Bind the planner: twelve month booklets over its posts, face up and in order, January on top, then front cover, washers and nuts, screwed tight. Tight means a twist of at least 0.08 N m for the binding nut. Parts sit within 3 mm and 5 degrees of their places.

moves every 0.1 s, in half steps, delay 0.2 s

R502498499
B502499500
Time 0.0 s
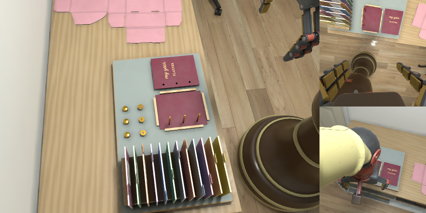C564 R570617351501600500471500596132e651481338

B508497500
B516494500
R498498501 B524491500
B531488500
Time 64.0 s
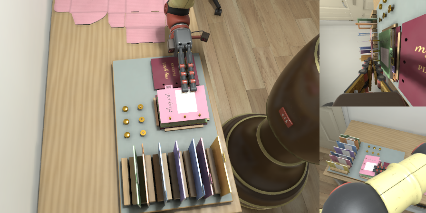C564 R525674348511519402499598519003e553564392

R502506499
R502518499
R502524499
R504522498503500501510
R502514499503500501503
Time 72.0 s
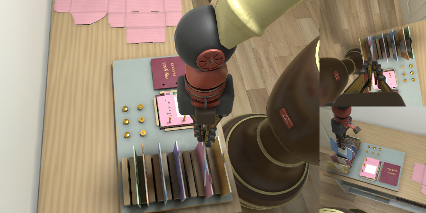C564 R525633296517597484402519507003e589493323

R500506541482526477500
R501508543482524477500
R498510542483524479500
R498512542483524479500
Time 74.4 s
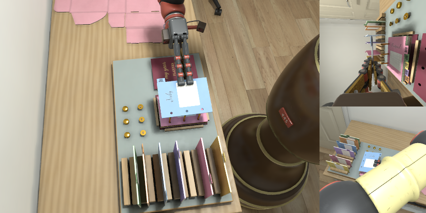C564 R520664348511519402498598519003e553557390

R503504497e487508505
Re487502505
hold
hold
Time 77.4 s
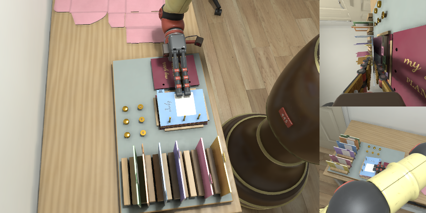C564 R521679347511520403498598520009e550569391

hold
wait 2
R500494515
R499490529
R497480534503496503500
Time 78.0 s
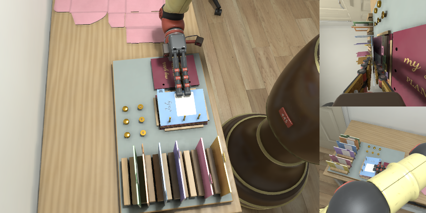C564 R521678348511520403499598520008e550569392

R494472522505492507500
R488468492511486515500
R487470462515478520500
R483470449518474523500
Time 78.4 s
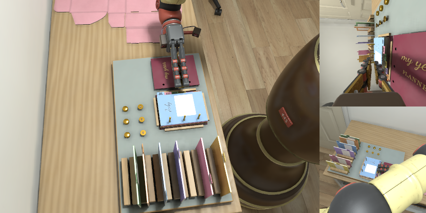C564 R519674352515524404492597523008e551564392

R485470448520474522500
R484470450519474525500
R486472452519474525500
R486474450518474523500
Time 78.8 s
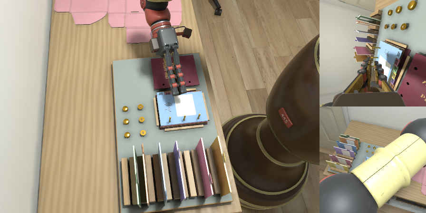C564 R515668341528541413470590533008e547550378

R483472449518474523500
R483474449518474523500
R484474450518474523500
R486476450518474523500
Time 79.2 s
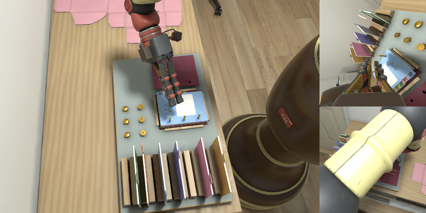C564 R511663330535558426448578537008e547538363

R484476450519474525500
R484478450519474525500
R484478450518474523500
R481478449518476523500
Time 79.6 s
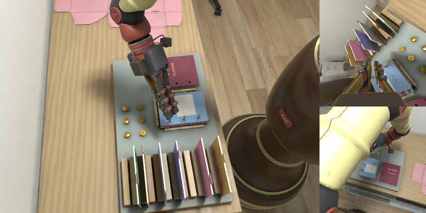C564 R507659320536574443429562534008e550528349

R481480449519476525500
R484482450519474525500
R486482450518474523500
R483480449516474524500
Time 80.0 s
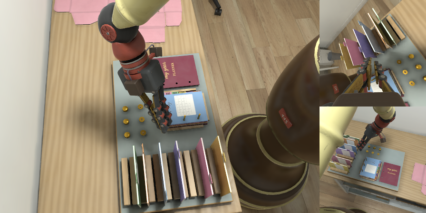C564 R503656310532585458416546528008e553522339

R481482449516474524500
R482484451519476525500
R484486450519476525500
R484484450519474525500
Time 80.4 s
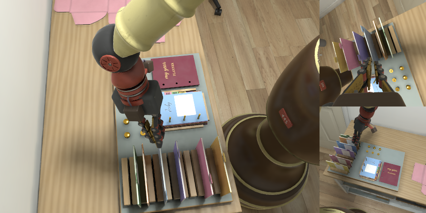C564 R498653298522595478404525513008e559514324

R482486451518474523500
R480490452516476524500
R482500458516478522500
R491518473511484515500
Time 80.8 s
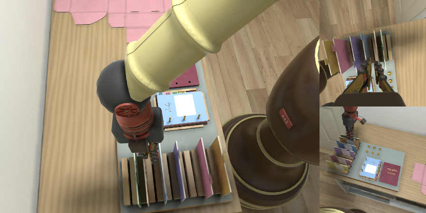C564 R493651287507600495400507496008e564511314

R496532491
R499524503
R500506504
hold
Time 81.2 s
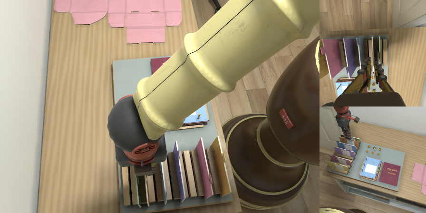C564 R492656283501600500401501489008e564514309

hold
hold
hold
R500498504
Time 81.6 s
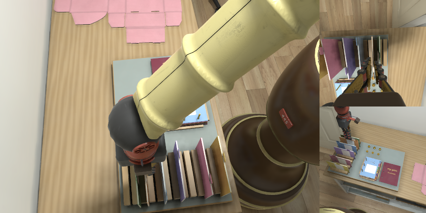C564 R492656283501600500401501489008e564514309

R499496507
R500496506
hold
hold
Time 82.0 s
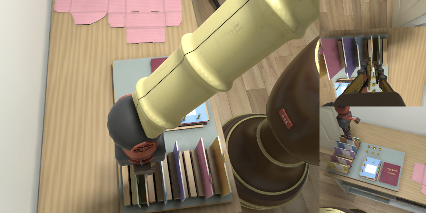C564 R492656284501600500401501489008e564514310

hold
R501514502
R501530502501500502500
R503538501
R503532501500500500492
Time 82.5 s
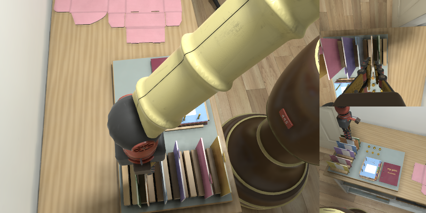C564 R492659284501600500401501489008e562516309

R502518504
R502504504
hold
hold
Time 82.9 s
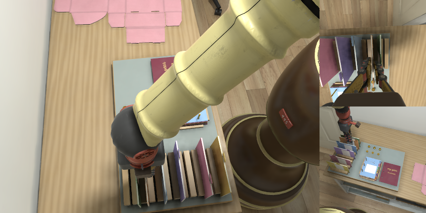C564 R491665284501600500401501489008e560519308

hold
hold
hold
hold
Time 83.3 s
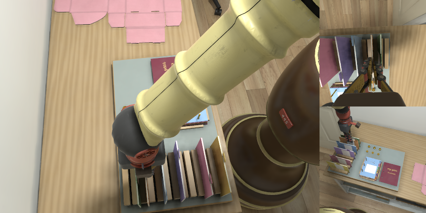C564 R492665284501600500401501489003e560519308

R501474502
R501448502
R501420502
R503406503
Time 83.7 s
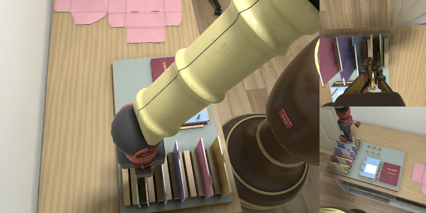C564 R491660284500600500401500489003e562516309

R502394506
R504394509498502496500
R512420523493512488500
R517452536485520480500
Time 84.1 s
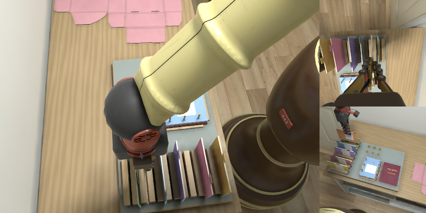C564 R492642284500600500401500489003e569507311

R520480544482524477500
R519496546481524475500
R523504545481524475500
R522504543482524477500
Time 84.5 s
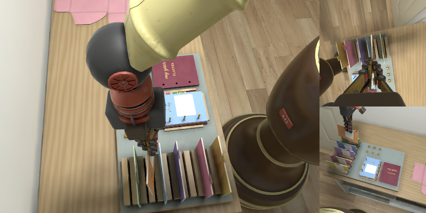C564 R496633293515598487401516505003e570503321

R522506543482524477500
R523508545482524477500
R523508545482526477500
R522508543482526477500
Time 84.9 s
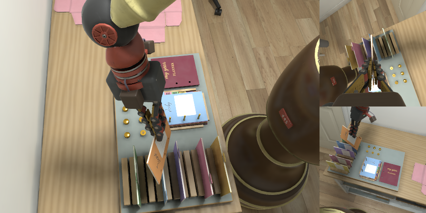C564 R500635300526592472407532518003e566506327

R522512543482524477500
R520512544484524476500
R522514543484524476500
R521514541483524479500
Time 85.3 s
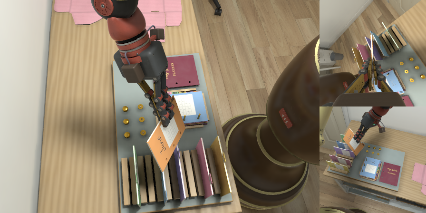C564 R504637310533582454418550529003e562510337

R521516541483524479500
R521516541482524477500
R523518540482524477500
R521520541482524477500
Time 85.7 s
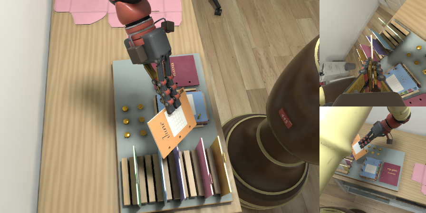C564 R509642320536567435437569536003e556519351

R521520541483524479500
R522522538483524479500
R522522538484524476500
R521524541484524476500
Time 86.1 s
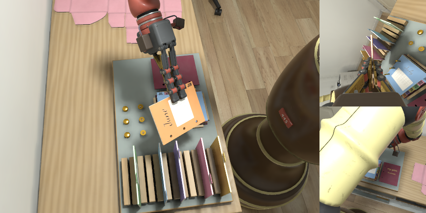C564 R513647329533551421456582535003e553528364

R519526542483524479500
R521528541483524479500
R521528541482524477500
R521530539482524477500
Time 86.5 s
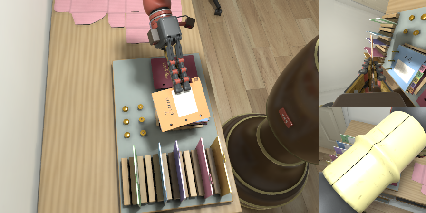C564 R517652337526537411474592531003e552536373

R520538537484524478500
R518546532486520482500
R511546517492512490500
R506540504
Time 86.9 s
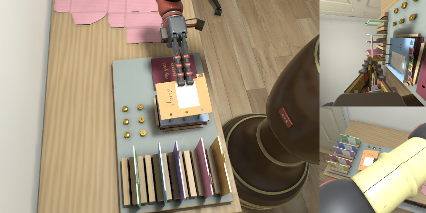C564 R521661347513520403497598520003e553553389

R502522499
R503506497
hold
hold
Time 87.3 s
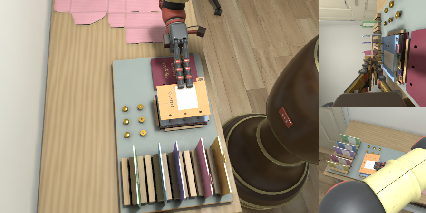C564 R521668348512519403498598519003e552559391

hold
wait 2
R503496497
hold
hold
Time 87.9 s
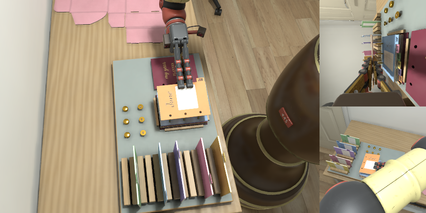C564 R521668347512519403498598519003e552559391

hold
R502504499
R502510499500502500500
R504514498
R504516498
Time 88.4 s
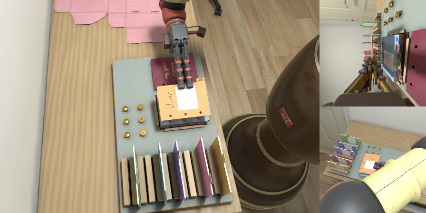C564 R521669347512519403498598519003e552560391

R504516498
R502514499500500500500
hold
hold
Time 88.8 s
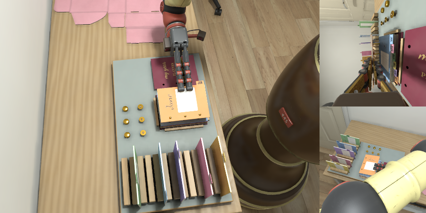C564 R522673347511519402498598519003e551564391

hold
hold
hold
R502512499
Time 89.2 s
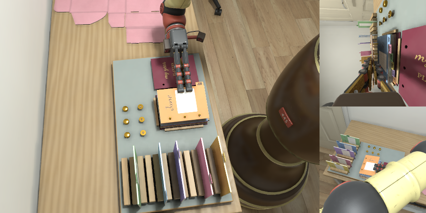C564 R521673347511519402499598519003e551564391

R502524499503500501510
R502520499503500501503
R502508499500500500500
hold
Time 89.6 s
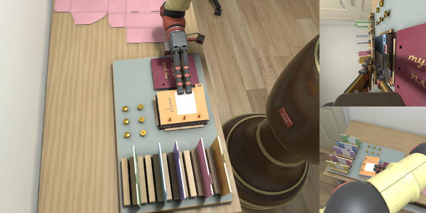C564 R521677347511520403498598520004e551567392

hold
hold
hold
hold
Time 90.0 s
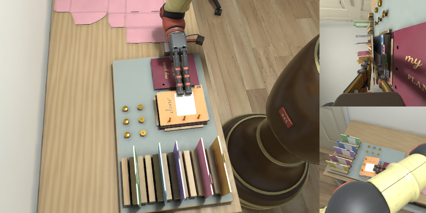C564 R521678347511520403499598520008e551568392

hold
R500492515
R499488529
R499480533503496503500
R497474523506492508500
R497470493511484515500
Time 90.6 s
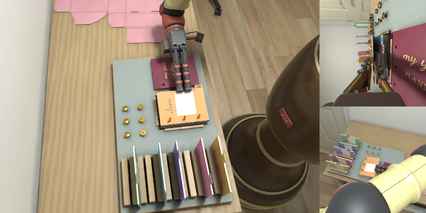C564 R521677352511520403498598520008e552567394

R499472461515478520500
R498472449518474523500
R500472448520474522500
R502472452518474523500
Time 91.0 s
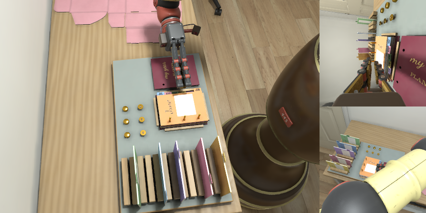C564 R520671349521530407484595527008e550556386

R500472452518474523500
R500474452519474525500
R499474451519474525500
R499476451518474523500
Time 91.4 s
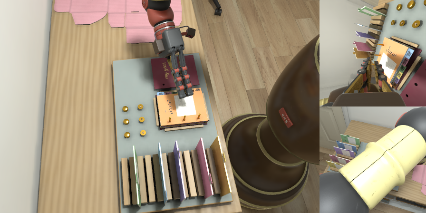C564 R520667339530545416465587534008e549545375

R499476451518474523500
R499478451518474523500
R497478451518474523500
R497478451519474525500
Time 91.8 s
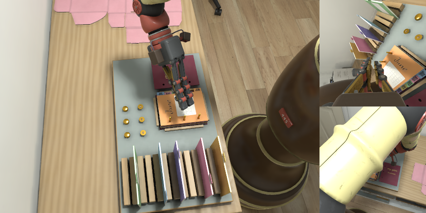C564 R519662329536562430443574536008e551532361

R498478453519474525500
R499478451518474523500
R499480451518476523500
R499482451518476523500
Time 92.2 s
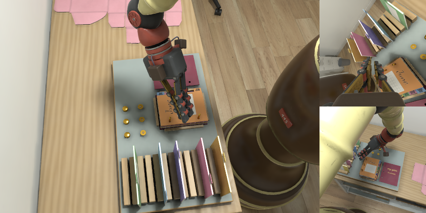C564 R518658318535577447425557533008e557520347

R500482452518474523500
R497482451519474525500
R497482451519474525500
R497482451518474523500
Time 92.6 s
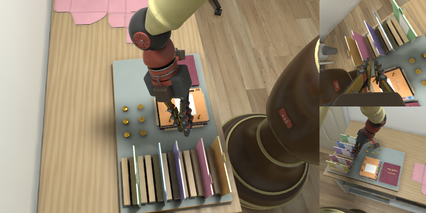C564 R517655307528590467409536522008e566510331

R497484451518474523500
R495486452516474524500
R496486454516476524500
R499490455516476524500
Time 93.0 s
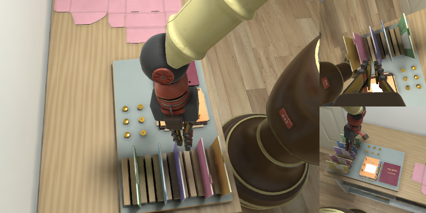C564 R516652296517598485402518507008e573504320

R498496458516478522500
R500516474511486515500
R498532490505494507500
R501526502
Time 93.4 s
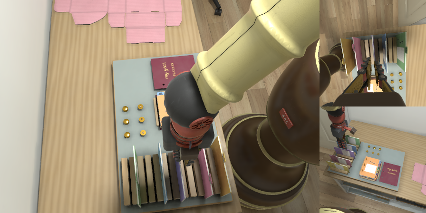C564 R515651287503600498400503492008e578502313

hold
R503496503
hold
hold
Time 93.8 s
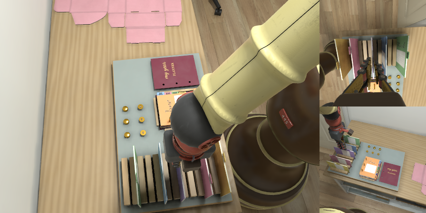C564 R514656285501600500401501489008e577505311

hold
R500498504
hold
R500498504
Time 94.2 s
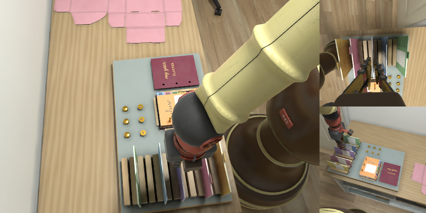C564 R515656285501600500401501490008e577505311

hold
hold
hold
R503512503500498500500
R503530503
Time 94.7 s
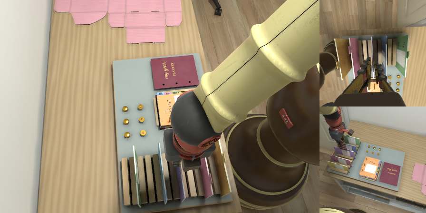C564 R514656286501600500401501490008e576505311

R501538502
R499534503498500501492
R502520504
R503504503
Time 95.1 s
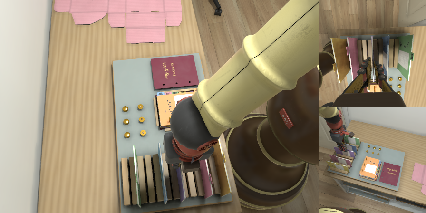C564 R515663286501600500401501489008e572510309

hold
hold
R501498502
hold
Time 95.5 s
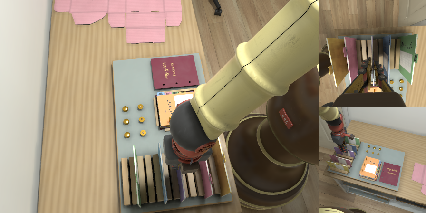C564 R515665286501600500401500489004e572510309

hold
hold
R501476502
R501450502
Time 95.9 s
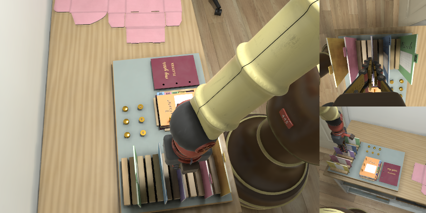C564 R515665286501600500401501489003e572510309

R501420502
R503404503
R502392506499502498500
R502396510498504496500
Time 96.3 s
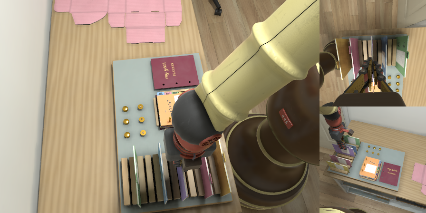C564 R515650286500600499401500489003e580502312

R502420521493510488500
R506452534487518479500
R502480542484524476500
R503496544482526477500
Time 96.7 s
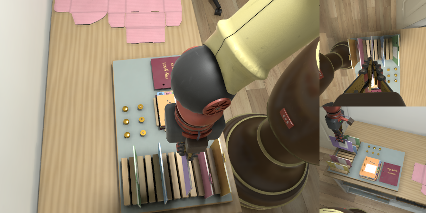C564 R516633290507600494400507496003e586495318

R505502543482526477500
R509504542482524477500
R509506542482524477500
R507506543482524477500
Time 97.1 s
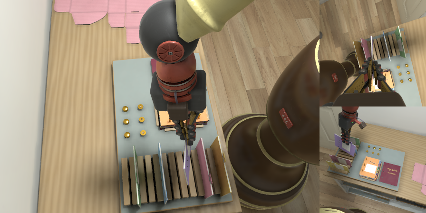C564 R516634298522595478404525513003e579497326

R505508543482524477500
R505510543482524477500
R506512541484524478500
R506512541484524478500
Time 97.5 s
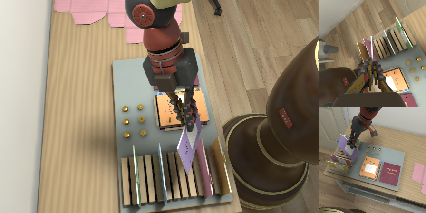C564 R517636306531588463412541524003e573501333

R508514540482524477500
R506514541482524477500
R506516541482524477500
R506516541483526479500
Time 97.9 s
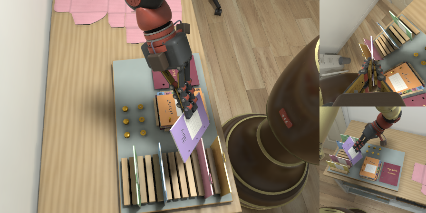C564 R518640316537574444428561533003e564510346

R507518538483526479500
R507520538484524478500
R507522538484524476500
R505522539482524477500
